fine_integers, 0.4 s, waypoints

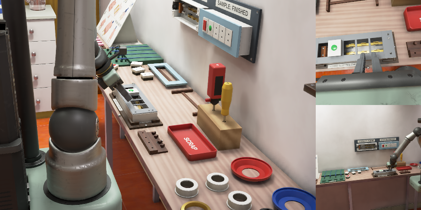R 264 391 80, 59 1 -80, 0 -100 -1, 15. Base. Camera -52 -869 619, 29 87 -40, 95 -31 3
26378,39056,7993,-29699,-4,-9768,1471,0,0,0

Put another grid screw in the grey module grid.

26426,39103,7895,-29747,-159,-9703,1471,94,-2147,0
